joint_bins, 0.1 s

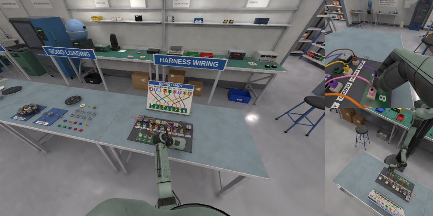R joints -52 11 92 -46 -90 118, 536 320 847, 45 25 -86, 50 -87 1, 2, tips 20 41 148, 22 70 150, 8 54 76, -13 51 68. Torso joints 673. Base. Head 46 42. Camera 88 60 1660, 52 53 -67, 72 -70 0

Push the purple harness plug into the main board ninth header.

128 128 127 128 129 130 0 128 128 128 128 128 128 128 128 128 128 128 128 128 128 128 128 128 128
